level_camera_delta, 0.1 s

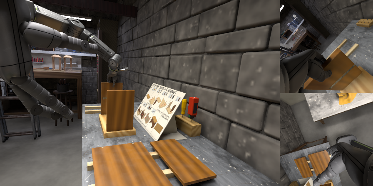R -84 27 216, 59 42 69, -27 91 -32, 81, tips 13 -10 103, 18 89 104, 3 90 105, -11 90 102, -24 88 86. L -180 164 1092, -6 100 1, 28 3 -96, 10, tips 12 -30 103, 17 -53 105, 4 -52 105, -11 -52 103, -23 -68 92. Base. Camera 406, 1 19 98, 100 -5 0

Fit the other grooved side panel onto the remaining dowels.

R500500501500500500500 L499503499499500500490t500493498i500504499m499503499r500501500l500500500 B500500500
